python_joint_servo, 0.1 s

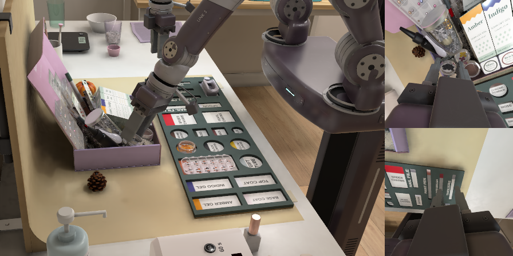R joints 13 20 19 106 -1 36 -29, 418 -271 129, -1 -1 -100, 30 -96 0, 30. L joints -16 25 39 84 -48 10 19, 545 83 76, 45 1 -90, -61 -73 -31, 41. Torso joints 631. Base. Camera 694 1006 674, -26 -81 -52, -96 25 9
right.servo_j([0.221, 0.347, 0.335, 1.842, -0.012, 0.621, -0.512])
right.gripper.move(0.030)
left.servo_j([-0.271, 0.435, 0.672, 1.472, -0.836, 0.170, 0.324])
left.gripper.move(0.041)
torso.move(0.631)
base.move(0.000, 0.000, 0.000)

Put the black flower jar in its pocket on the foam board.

left.servo_j([-0.284, 0.444, 0.490, 1.643, -0.655, 0.205, 0.174])
left.gripper.move(0.039)
